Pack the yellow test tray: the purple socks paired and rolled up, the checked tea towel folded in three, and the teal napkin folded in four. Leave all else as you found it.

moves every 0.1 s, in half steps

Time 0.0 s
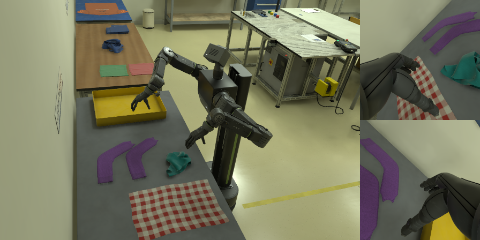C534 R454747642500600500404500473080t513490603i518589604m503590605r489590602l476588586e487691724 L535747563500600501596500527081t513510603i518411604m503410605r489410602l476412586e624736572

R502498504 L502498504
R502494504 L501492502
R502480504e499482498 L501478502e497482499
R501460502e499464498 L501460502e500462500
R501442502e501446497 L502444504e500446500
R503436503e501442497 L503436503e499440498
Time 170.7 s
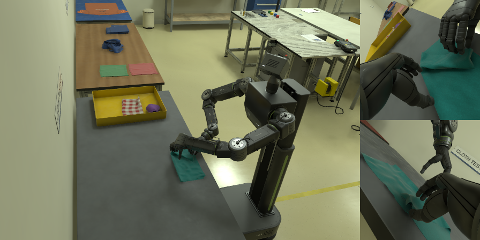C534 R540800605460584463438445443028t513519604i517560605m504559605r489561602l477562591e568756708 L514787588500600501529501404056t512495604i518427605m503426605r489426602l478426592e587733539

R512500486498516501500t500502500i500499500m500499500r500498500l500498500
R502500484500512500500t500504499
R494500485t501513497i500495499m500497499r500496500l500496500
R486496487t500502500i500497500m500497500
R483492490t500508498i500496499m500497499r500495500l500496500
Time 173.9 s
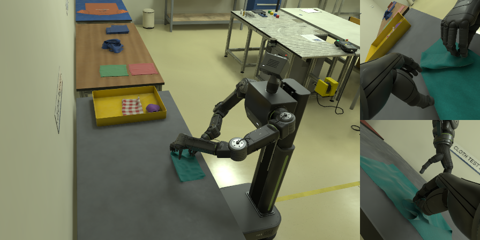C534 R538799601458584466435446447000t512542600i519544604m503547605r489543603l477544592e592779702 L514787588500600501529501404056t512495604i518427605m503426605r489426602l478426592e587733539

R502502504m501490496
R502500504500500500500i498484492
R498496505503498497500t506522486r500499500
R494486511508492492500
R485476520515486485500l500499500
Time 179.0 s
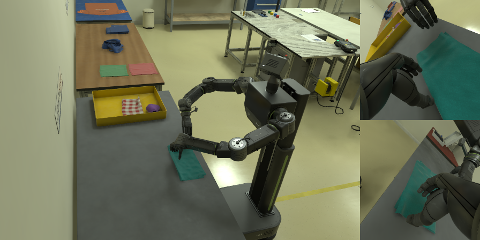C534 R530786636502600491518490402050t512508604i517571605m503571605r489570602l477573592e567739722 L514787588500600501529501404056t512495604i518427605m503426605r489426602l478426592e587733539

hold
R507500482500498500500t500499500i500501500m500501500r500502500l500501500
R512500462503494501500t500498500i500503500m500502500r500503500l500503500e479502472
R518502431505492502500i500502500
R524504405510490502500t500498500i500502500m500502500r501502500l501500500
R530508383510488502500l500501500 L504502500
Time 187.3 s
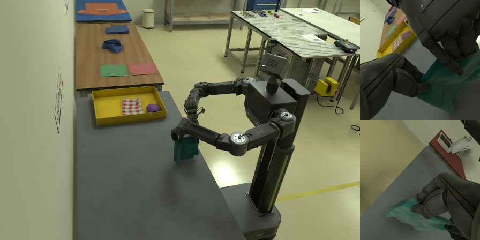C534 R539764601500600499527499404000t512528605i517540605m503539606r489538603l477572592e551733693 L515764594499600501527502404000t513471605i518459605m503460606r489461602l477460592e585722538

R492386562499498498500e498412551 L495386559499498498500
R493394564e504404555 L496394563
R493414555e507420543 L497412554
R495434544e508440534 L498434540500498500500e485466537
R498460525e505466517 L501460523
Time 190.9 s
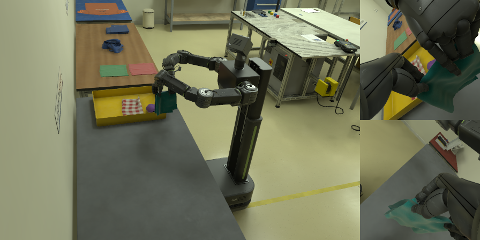C534 R501742694501600498529498404000t512528605i517540605m503539606r489538603l476572592e517714781 L478742687500600501529501404000t513471605i518459605m503460606r489461602l477460592e547710624

B509429501
B509429501
B509430501
B508431501
B508432501
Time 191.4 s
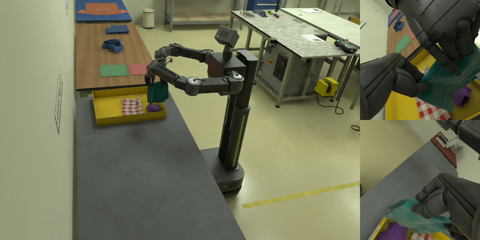C534 R486742728501600498529498404000t512528605i517540605m503539606r489538603l476572592e502714815 L463742720500600501530501405000t513471605i518459605m503460606r489461602l477460592e533710658

L506498498 B508433501
B508436501
B507438501
B507441500
B507444500
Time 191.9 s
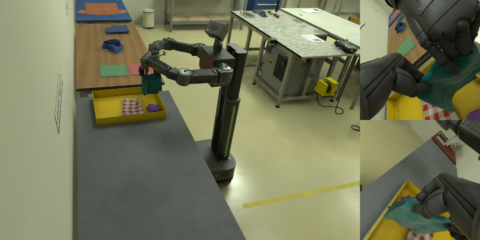C534 R473742758501600498529498404000t512528605i517540605m503539606r489538603l476572592e488714846 L449742750500600501530501405000t513471605i518459605m503460606r489461602l477460592e519710688

B506448501
B506452501
B505456501
B505460500
B504465500
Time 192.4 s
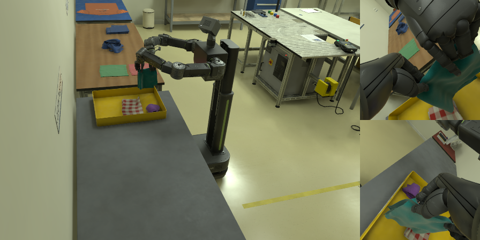C534 R463742780501600498529498404000t512528605i517540605m503539606r489538603l476572592e477714868 L440742772500600501530501405000t513471605i518459605m503460606r489461602l477460592e509710711

B504470500
B503474501
B503479501
B502485500
B501491500
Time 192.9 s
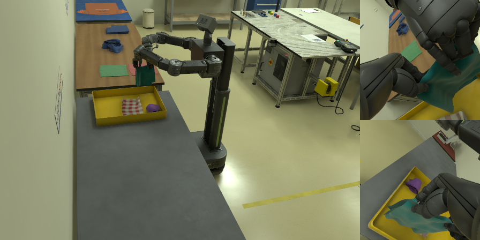C534 R458742790501600498530498404000t512528605i517540605m503539606r489538603l476572592e472714880 L435742782500600501530501405000t513470605i518459605m503460606r489461602l477460592e504710722

hold
hold
hold
hold
hold
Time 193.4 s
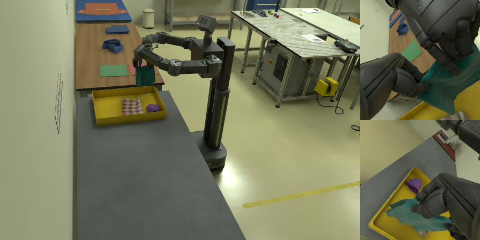C534 R458742790501600498530498405000t512528605i517540605m503539606r489538603l476572592e471714881 L435742782500600501530501405000t513470605i518459605m503460606r489461602l477460592e504710723

hold
hold
hold
hold
hold
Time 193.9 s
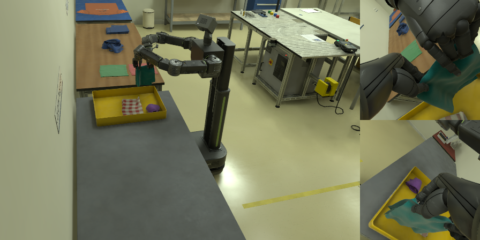C534 R458742790501600498530498405000t512528605i517540605m503539606r489538603l476572592e472714881 L435742782500600501530501405000t513470605i518459605m503460606r489461602l477460592e504710723

hold
hold
hold
hold
hold
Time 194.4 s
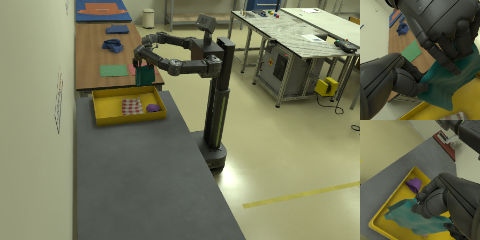C534 R458742790501600498530498405000t512528605i517540605m503539606r489538603l476572592e471714881 L435742782500600501530501405000t513470605i518459605m503460606r489461602l477460592e504710723

R494512496 L494512496
R484530494 L485530496
R475556491 L473556494
R469578494501498502500 L468578496
R480594498 L478594499
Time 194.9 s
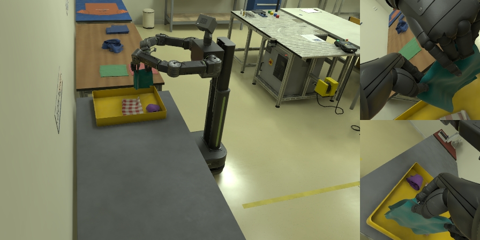C534 R454751789501600499530498405000t512528605i517540605m503539606r489538603l476572592e471718879 L430751781500600501530501405000t513470605i518459605m503460606r489461602l477460592e502714726

R496600502502500504500 L494600502501500502500
R518596497503500503500e504536500 L518596497503500503500e509556481
R536590487506500504500 L536590487506500504500e522554456
R545582468511500504500 L545582468509500505500
R546578450512500503500 L548578449511500504500
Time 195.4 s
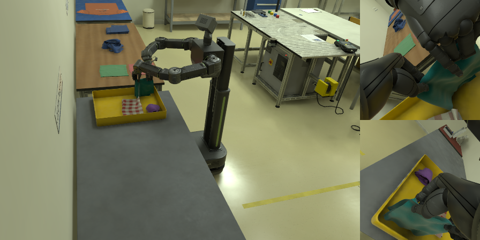C534 R458770787499600503530503405000t512528605i517540605m503539606r489538603l476572592e471725878 L434770779498600504530505405000t513470605i518459605m503460606r489461602l477460592e505725722

R541576434513500505500 L543576434512500503500
R537574423513500505500 L537576425514500503500
R533574420511500504500 L532576419512500503500
R531574419511500504500 L532576417512500503500
R530572422509500505500 L529572420510500502500e543544464
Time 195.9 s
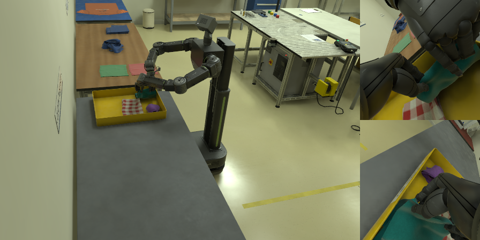C534 R464785772497599511530512405000t512528605i517540605m503539606r489538603l476572592e469731863 L441785764496599513530514406000t513470605i518459605m503460606r489461602l477460592e515737709

R527568425509500505500 L527570427510500502500e538542473
R524564433508500503500e504524418 L524564433507500501500e533534479
R520558441506500504500t505536481l500499500e507520425 L523560442507500501500t505463480i496521488e527534486
R517548453t504530486i499487493m501494495r500503500l500494501 L519548453505500502500t503470486i497515493m501507496r500498500l500498500
R514536466503500503500t502517495i500497498m501501498r500506500l500486501 L514536466t501484495i499505497m501501498r500495500l500496500
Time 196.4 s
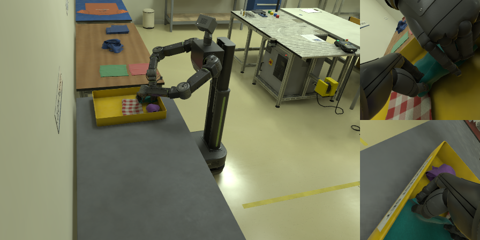C534 R468797760495599516530517406000t511528604i517541605m502540606r489540603l476568593e469736847 L445797752494598519530519407000t513470605i519459605m502459606r489461602l477459592e522744704

R508522479t501500499i501512501m501511500r500514501l501485499 L508522479t500500499i499490501m501491500r500490500l500489500
Rt501503500i501505500m502506500r500506500l499487499 L506512489t500495500i499497500m502497500r500495500l500495500
R503504497t501496501i500510500m501510500r500509500l500495499 L505506496500500500500t499502500i499493499m501493499r500493500l501495500
Rt500493501i500508500m501508500r500506499l500501500 Lt499508500i499492499m501491499r500492500l500494500
Ri500506500m500506500 Lt499510500i500492500m500491500r500492500
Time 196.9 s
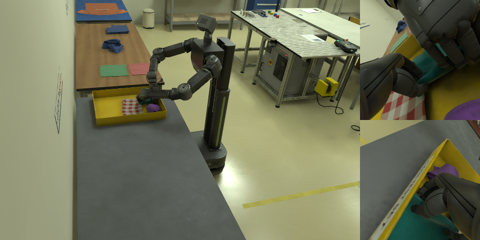C534 R469800758495598517530518406015t513526605i518554605m504554605r489553602l476555592e470737843 L445800750494598519530520407012t512473605i517448605m504448605r489448602l477448592e523746704

L501498502t500506500m500495501l500494500
Ll500496500
Rt500498500i500501500m500501500r500502500l500502500 Lt501501500i500498500m500499500r500497500l500496500
Rt500497500i500503500m500503500r500503500l500503500 Lt500502500i500497500m500498500r500497500l500496500
Lt500502500i500498500
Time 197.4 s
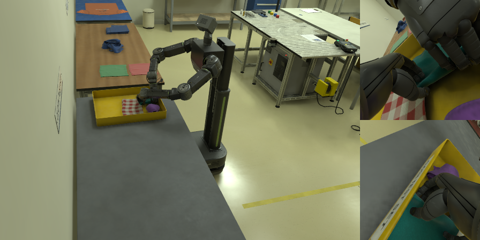C534 R469800758495598517530518406022t512522605i518557605m503557605r489557602l476558592e470737843 L445800750494598519530520407022t513478605i518443605m504443605r489443602l477441592e523746704

hold
Rt500498500i500501500m500501500r500502500l500502500 L503496501t500502500i500499500m500498500r500498500l500498500
R503494501t500498500i500502500m500502500r500503500l500503500 L503492501t500503500i500498500m500497500r500497500l500498500
R503486501497500499500 L503486501497500499500t500502500m500498500r500498500
R503470501492500497500t500497500i500503500m500503500r500503500l501503500 L503470501492500497500t500503500i500497500m500497500r500497500l500497500
R501452502488500497500 L504452498488500497500
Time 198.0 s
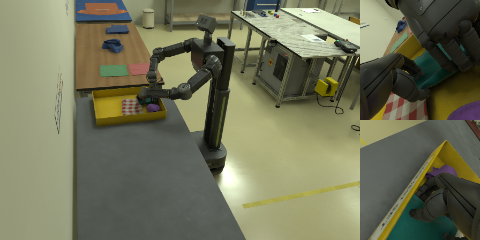C534 R469798757495599516530517406028t512519605i518560605m503560605r489561602l477562592e470737844 L445798750495598518530519406028t512481605i518440605m504440606r489440602l477438592e523744703

R499430507482500495500 L506430493483500496500i500498500
R496412517481500495500 L508412483481500495500
R493400534482500495500 L513398468482500495500e501432471
R488392549485500496500 L517390453485500496500e505430467
R484390559489500496500 L519388444489500496500
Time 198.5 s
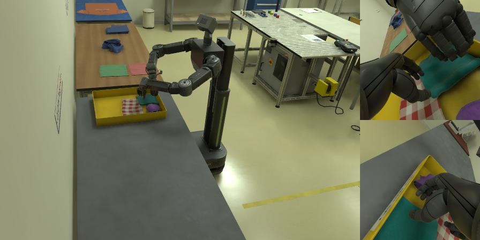C534 R468781761498600504530505405031t512518605i518561605m503561605r489562602l477563592e468732854 L447781745497600506530507405031t512482605i518439605m504438606r489438602l477436592e523733698

R483392562489500496500e497456569 L521392443491500495500
R484410555 L518410451492500497500
R489432544495500498500 L515432463494500496500
R494458527 L509458476
hold
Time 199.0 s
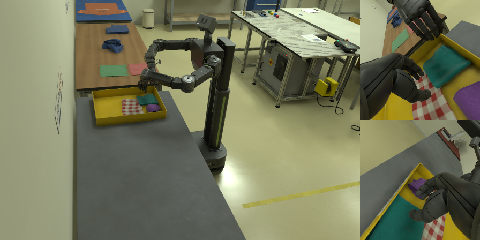C534 R465765771499600499530499405031t512518605i518561605m503561605r489562602l477563592e468725866 L450765736499600501530501405031t512482605i518438605m504438606r489438602l477436592e526724693

hold
hold
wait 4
R502500504 L502498504
hold
hold
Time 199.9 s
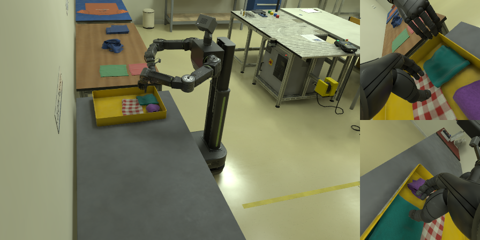C534 R465764771500600499530499405031t512518605i518561605m503561605r489562602l477563592e468725866 L450764735500600501530501405031t512482605i518438605m504438606r489438602l477436592e526724693

L502498504
hold
hold
hold
hold
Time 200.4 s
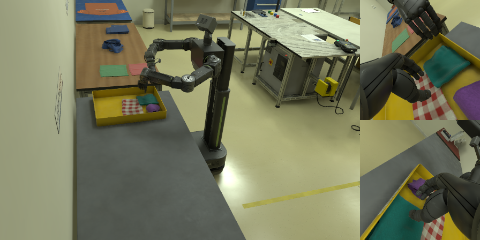C534 R465764771500600499530499405031t512518605i518561605m503561605r489562602l477563592e468725866 L450764735500600501530501405031t512482605i518438605m504438606r489438602l477436592e526724693

hold
hold
hold
hold
hold
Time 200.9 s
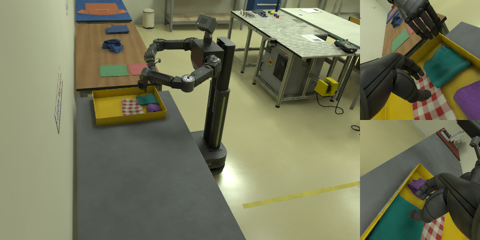C534 R465764771500600499530499405031t512518605i518561605m503561605r489562602l477563592e468725866 L450764735500600501530501405031t512482605i518438605m504438606r489438602l477436592e526724693

done
